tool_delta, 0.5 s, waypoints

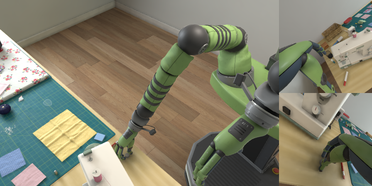R -83 1024 631, -5 100 -3, -81 -6 -59, 27, tips 15 21 147, 23 62 144, 6 64 143. L 179 538 302, 0 100 0, 82 0 58, 118, tips 15 27 141, 23 -110 144, 6 -110 144. Camera 1041, -2 70 71, 100 3 0

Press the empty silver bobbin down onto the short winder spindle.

R501500501500500500490t500504500i500493500m500492501 L500500500
